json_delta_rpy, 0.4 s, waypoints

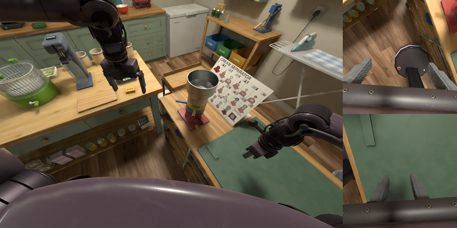R 336 -334 150, 0 0 -100, 57 -82 0, 40. L 462 221 374, 0 0 -100, 0 -100 0, 110. Base. Camera 129 8 692, 58 7 -81, 12 -99 0

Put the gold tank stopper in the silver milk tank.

{"right": {"position": {"x": -92.7, "y": -115.6, "z": 1.3}, "rotation": {"roll": -0.1, "pitch": -0.1, "yaw": -0.1}}, "left": {"position": {"x": -0.7, "y": -0.3, "z": 0.3}, "rotation": {"roll": 0.0, "pitch": -0.1, "yaw": 0.0}}}
